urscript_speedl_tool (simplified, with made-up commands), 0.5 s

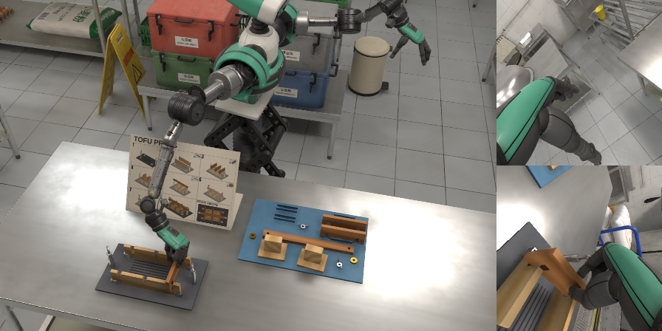R -230 1426 1027, -11 89 -44, 97 0 -24, 2, tips 15 34 124, 16 56 126, 7 45 63, -10 43 56, -22 42 51. L 600 1055 1685, 0 100 0, -93 0 36, 96, tips 15 12 123, 21 -106 124, 4 -106 125, -13 -107 122, -28 -104 102. Base. Camera 2330, 0 69 72, 100 -1 0

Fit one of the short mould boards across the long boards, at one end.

right: speedl(in_tool([0.036, -0.001, 0.067, 0.01, 0.01, 0.00]), a=5)
right: rq_move(254)
right: set_thumb([0.000, 0.000, 0.000])
right: set_index([0.000, 0.000, 0.000])
right: set_middle([0.000, 0.000, 0.000])
right: set_ring([0.000, 0.000, 0.000])
right: set_little([0.000, 0.000, 0.000])
left: speedl(in_tool([0.000, 0.000, 0.000, 0.00, 0.00, 0.00]), a=5)
left: rq_move(0)
left: set_thumb([0.000, 0.000, 0.000])
left: set_index([0.000, 0.000, 0.000])
left: set_middle([0.000, 0.000, 0.000])
left: set_ring([0.000, 0.000, 0.000])
left: set_little([0.000, 0.000, 0.000])
set_base([0.000, 0.000, 0.000])
